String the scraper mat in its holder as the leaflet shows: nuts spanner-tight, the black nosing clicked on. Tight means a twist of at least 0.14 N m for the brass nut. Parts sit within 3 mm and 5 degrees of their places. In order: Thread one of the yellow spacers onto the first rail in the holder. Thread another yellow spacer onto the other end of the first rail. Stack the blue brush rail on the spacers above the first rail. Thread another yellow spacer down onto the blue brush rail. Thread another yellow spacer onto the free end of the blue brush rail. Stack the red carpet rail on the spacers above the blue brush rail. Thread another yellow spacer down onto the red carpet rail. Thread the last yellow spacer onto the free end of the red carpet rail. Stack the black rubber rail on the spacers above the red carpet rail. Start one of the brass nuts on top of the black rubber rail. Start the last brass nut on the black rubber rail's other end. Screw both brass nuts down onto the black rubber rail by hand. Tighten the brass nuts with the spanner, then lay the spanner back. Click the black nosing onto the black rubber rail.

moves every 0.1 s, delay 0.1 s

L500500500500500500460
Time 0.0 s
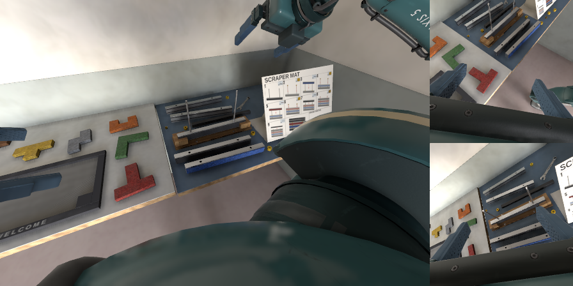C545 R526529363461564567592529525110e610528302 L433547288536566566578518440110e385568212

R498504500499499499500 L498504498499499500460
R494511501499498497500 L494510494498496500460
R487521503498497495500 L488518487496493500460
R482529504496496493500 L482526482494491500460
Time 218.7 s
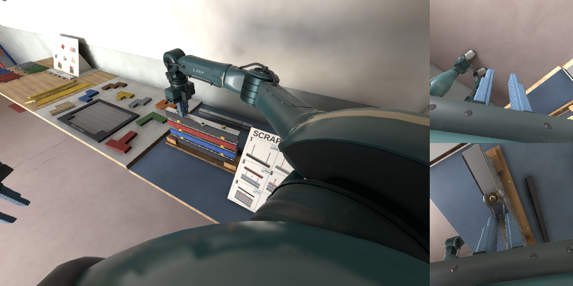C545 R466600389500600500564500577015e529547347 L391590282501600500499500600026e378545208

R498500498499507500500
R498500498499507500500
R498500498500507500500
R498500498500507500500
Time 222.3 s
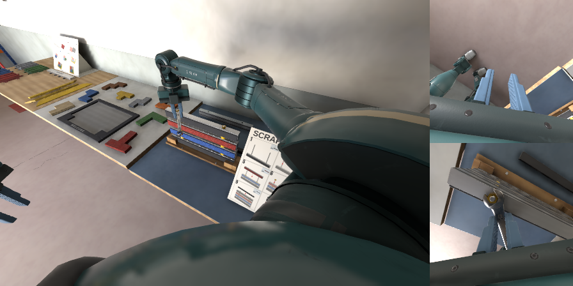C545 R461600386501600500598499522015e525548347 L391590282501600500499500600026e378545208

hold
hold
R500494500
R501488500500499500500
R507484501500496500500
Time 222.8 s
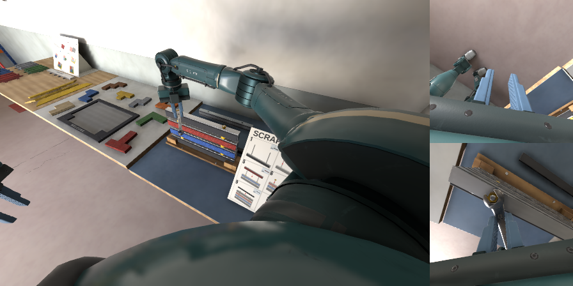C545 R461598386500600500597499523015e525548346 L391590282501600500499500600026e378545208

R516484502500493500500
R527485505500488500500
R535487507499484500500
R540491508499483500500
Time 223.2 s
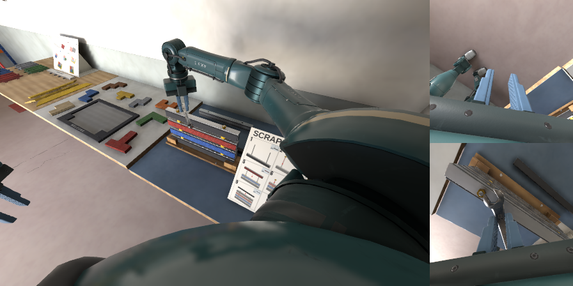C545 R470592387500600501593499536015e532545348 L391590282501600500499500600026e378545208

R541496507500482500500
R542501507500482500500
R543505507500482500500
R544510508500482500500
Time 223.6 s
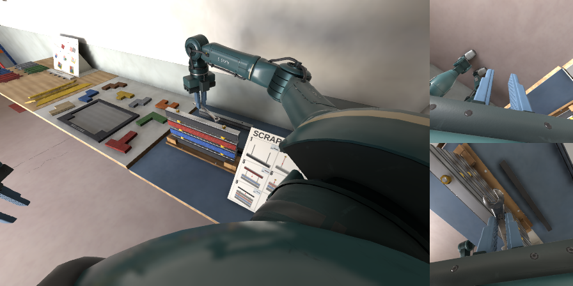C545 R490591391500600501578500562015e551545347 L391590282501600500499500600026e378545208

R544514508500482499500
R545518507500483499500
R545523507500483500500
R545526507500483500500
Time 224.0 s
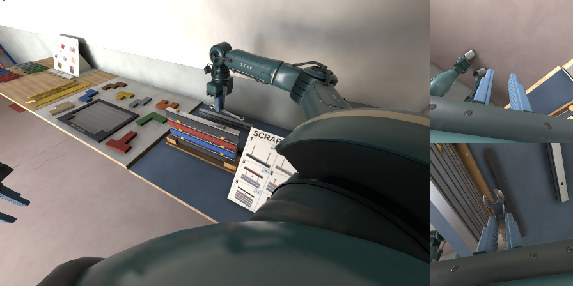C545 R510599394500600501559500581015e566546344 L391590282501600500499500600026e378545208

R544528506500483500500
R542530505500484500500
R541531504500485499500
R541532502500485499500
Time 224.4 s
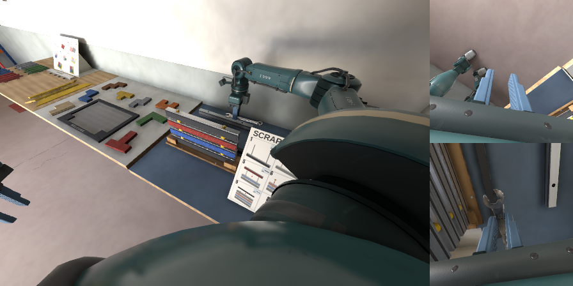C545 R528612397500600500538500592015e576548339 L391590282501600500499500600026e378545208

R541532500500484500500
R541532498500484500500
R541532495500484500500
R540532491500483500500
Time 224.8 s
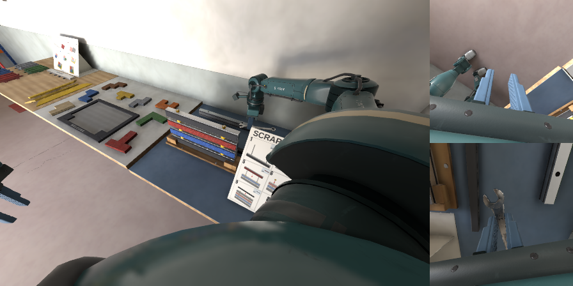C545 R546626396500600500515500599015e583548334 L391590282501600500499500600026e378545208

R538531487500482500500
R534531485500484499500
R527530485500486499500
R517526489500491500500
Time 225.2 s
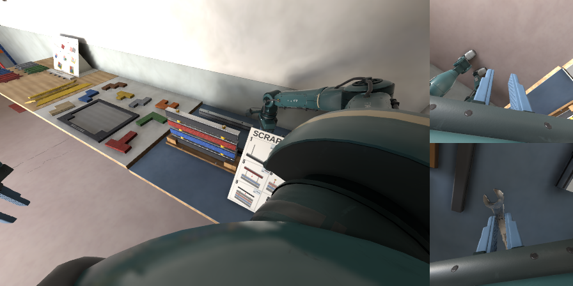C545 R559638391500600500493500600015e588547331 L391590282501600500499500600026e378545208

R508519494500496500500
R502511498
hold
R500500500
